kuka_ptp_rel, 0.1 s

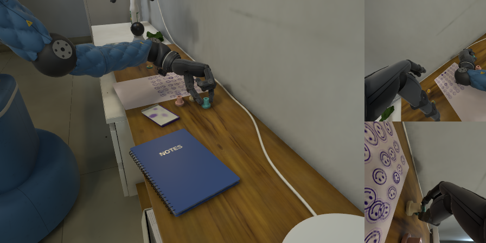R joints 58 5 -45 60 -42 -80 44, 738 -256 30, 6 -74 -67, 95 -15 26, 5, tips 17 30 124, 25 60 126, 6 44 75, -13 40 67. L joints 84 10 -58 114 28 -116 68, 597 10 278, 0 0 -100, -100 0 0, 96, tips 17 13 122, 29 -106 123, 6 -107 125, -18 -107 121. Torso joints 57. Camera 467 -859 380, 26 80 -55, 95 -32 -2

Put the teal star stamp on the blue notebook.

R: PTP_REL {A1 -0.10, A2 0.13, A3 0.12, A4 0.32, A5 0.13, A6 0.03, A7 -0.03}
R: GRIP(0.0)
R: SET_thumb({thumb_x 0.4, thumb_y 2.3, thumb_z -1.0})
R: SET_index({index_x 0.0, index_y -1.7, index_z -0.9})
R: SET_middle({middle_x 0.0, middle_y 0.0, middle_z -1.0})
R: SET_ring({ring_x 0.0, ring_y 0.0, ring_z -1.0})
